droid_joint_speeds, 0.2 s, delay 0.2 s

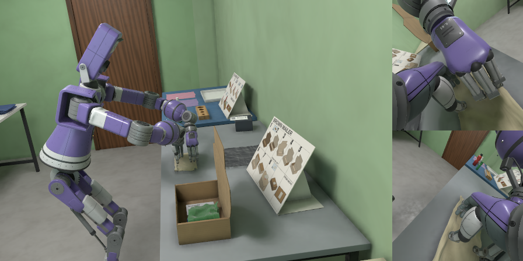R joints 94 31 -96 90 97 -43 -42, 460 6 27, 0 1 -100, 0 100 1, 48, tips 15 16 124, 21 78 126, 4 78 125, -13 79 121. L joints 93 24 -90 67 108 -51 -60, 538 7 25, 0 -1 -100, -1 100 -1, 48, tips 15 -16 124, 21 -78 125, 4 -79 125, -12 -79 122. Torso joints 444. Base. Camera 492 -1744 779, 5 94 -33, 99 -8 -9

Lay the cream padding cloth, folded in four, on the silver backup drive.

[-0.04, -0.01, 0.00, -0.04, 0.00, 0.01, -0.04, 0.50, 0.000, 0.000, 0.000, 0.000, 0.000, 0.000, 0.000, 0.000, 0.000, 0.000, 0.000, 0.000, -0.04, -0.03, 0.01, -0.07, 0.00, 0.00, -0.05, 0.50, 0.000, 0.000, 0.000, 0.000, 0.000, 0.000, 0.000, 0.000, 0.000, 0.000, 0.000, 0.000, 0.000, 0.000, 0.000, 0.00]
